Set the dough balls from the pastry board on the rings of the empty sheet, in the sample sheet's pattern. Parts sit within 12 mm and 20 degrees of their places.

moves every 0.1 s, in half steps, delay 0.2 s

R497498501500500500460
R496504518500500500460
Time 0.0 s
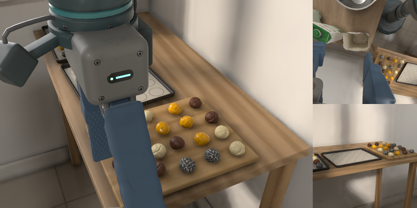C536 R485563313501600500459501591090e412442336

R497516547500500500460
R495528576500500500460
R496538594500498500479
R496546599
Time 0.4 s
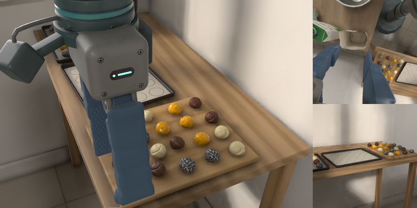C536 R485565319500600500459501591052e413442337

R498552600
R498558595
R497564592
R497570586
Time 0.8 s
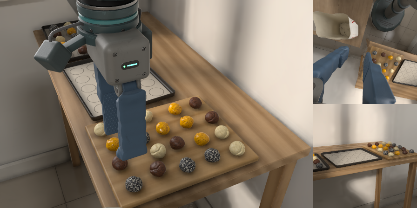C536 R485576339500600499458501591043e417444345

R498576580
R497584571502498501500
R496590564
R497598551
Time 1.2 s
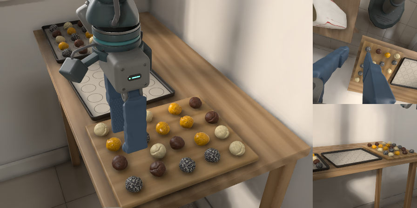C536 R485591355500600499458501591043e426450353

R496602540
R497596527
R497582516501498498500
R497556507
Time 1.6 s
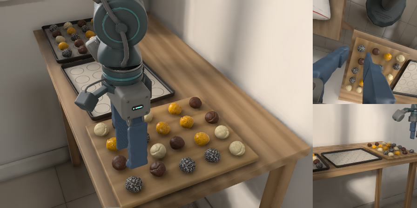C536 R485611365499600500457500590043e439462359

R497530503
R497510501
hold
hold
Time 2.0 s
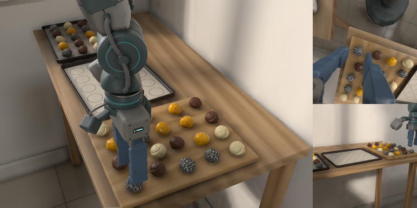C536 R485622367500600500456500590043e446471362

R500498500
hold
hold
R497498501
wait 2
R495496502
hold
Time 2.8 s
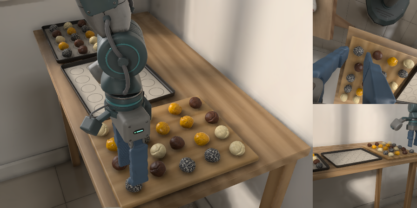C536 R485622367500600500456500590043e446471362

hold
hold
R499524502
R499548502
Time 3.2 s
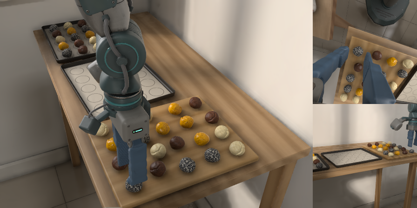C536 R484622367500600500456500590043e446471362

R499552502
R500534500
R499516497
R500508496501500498479
